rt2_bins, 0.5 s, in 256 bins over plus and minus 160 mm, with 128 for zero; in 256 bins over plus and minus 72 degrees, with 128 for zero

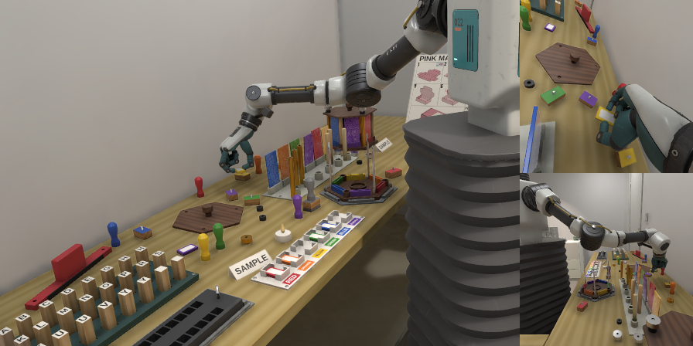R 461 -567 56, -2 14 -99, 98 19 1, 11, tips 17 27 106, 18 64 108, 6 43 67, -10 41 60, -21 41 54. Base. Camera 623 916 546, -14 -94 -32, -98 18 -10

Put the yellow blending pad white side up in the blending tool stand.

0 130 132 130 127 128 128 231 128 128 128 128 128 128 128 128 128 128 128 128 128 128 128 162 197 128
